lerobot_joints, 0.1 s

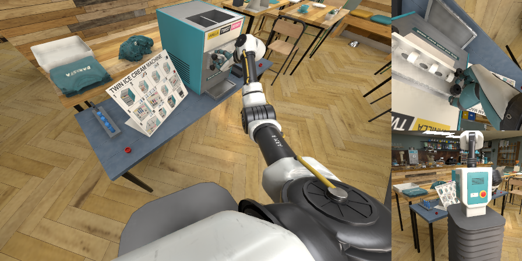R joints 59 27 62 51 -76 150, 745 -389 991, 91 41 -1, -5 10 -99, 23, tips 15 21 124, 15 73 125, 7 45 68, -10 41 60, -22 40 55. Torso joints 278. Base. Head -20 52. Camera 106 -30 1363, 51 -21 -84, -34 -94 3
{"j1.pos": 59.1, "j2.pos": 27.0, "j3.pos": 61.8, "j4.pos": 51.4, "j5.pos": -76.2, "j6.pos": 149.6, "grip.pos": 24, "thumb_x.pos": 14.8, "thumb_y.pos": 20.6, "thumb_z.pos": 124.2, "index_x.pos": 15.2, "index_y.pos": 72.7, "index_z.pos": 125.2, "middle_x.pos": 6.8, "middle_y.pos": 44.5, "middle_z.pos": 68.0, "ring_x.pos": -9.8, "ring_y.pos": 40.7, "ring_z.pos": 60.0, "little_x.pos": -21.7, "little_y.pos": 40.1, "little_z.pos": 55.1, "t1.pos": 278.1, "forward.pos": 0.0, "left.pos": 0.0, "turn_left.pos": 0.0, "pan.pos": -20.0, "tilt.pos": 51.7}

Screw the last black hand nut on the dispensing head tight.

{"j1.pos": 63.8, "j2.pos": 27.6, "j3.pos": 54.4, "j4.pos": 53.0, "j5.pos": -76.3, "j6.pos": 148.9, "grip.pos": 24, "thumb_x.pos": 14.3, "thumb_y.pos": 20.7, "thumb_z.pos": 124.3, "index_x.pos": 15.1, "index_y.pos": 72.4, "index_z.pos": 125.2, "middle_x.pos": 6.2, "middle_y.pos": 43.9, "middle_z.pos": 73.5, "ring_x.pos": -9.8, "ring_y.pos": 40.5, "ring_z.pos": 64.6, "little_x.pos": -20.8, "little_y.pos": 38.8, "little_z.pos": 57.9, "t1.pos": 278.1, "forward.pos": 0.0, "left.pos": 0.0, "turn_left.pos": 0.0, "pan.pos": -20.0, "tilt.pos": 51.7}
